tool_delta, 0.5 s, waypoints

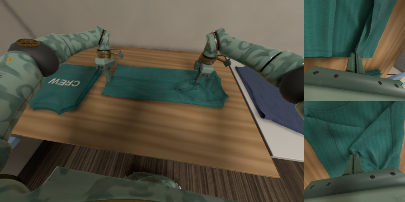R 255 405 433, 0 100 0, -15 0 -99, 2. L -247 412 447, -4 92 -39, -13 -39 -91, 2. Base. Head 9 54. Camera 447, 0 81 58, 100 0 0

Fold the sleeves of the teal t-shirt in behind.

R500500500500500500498 L500486492507500500499 B500500500
